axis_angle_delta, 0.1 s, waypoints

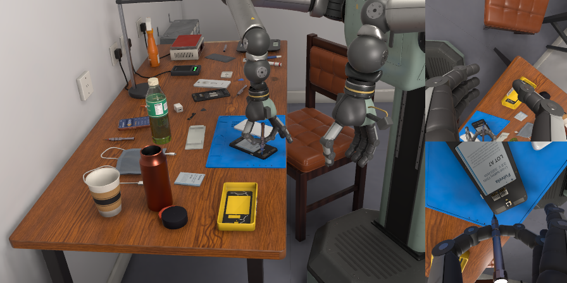R 457 -93 58, 1 10 -99, -100 6 0, 5, tips 0 -13 129, 23 81 144, 0 10 131, -23 81 144. L 472 292 216, 18 0 -98, 98 -1 18, 52, tips 0 36 145, 23 -34 146, 0 -34 146, -23 -34 146. Base. Camera 1056 971 770, -33 -80 -49, -90 42 -8

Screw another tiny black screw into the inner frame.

right position: 0.0 -0.1 0.6; rotation: 0.02 0.26 0.97 0.6; gripper: 0.0; thumb: 0.0 2.1 -1.6; index: 0.0 0.1 0.0; middle: 0.0 -3.3 -3.1; ring: 0.0 0.1 0.0
left position: 0.0 0.0 0.0; rotation: -0.17 0.14 0.98 0.6; gripper: 5.2; thumb: 0.0 0.0 0.0; index: 0.0 0.0 0.0; middle: 0.0 0.0 0.0; ring: 0.0 0.0 0.0
base: 0.0 0.0 0.0
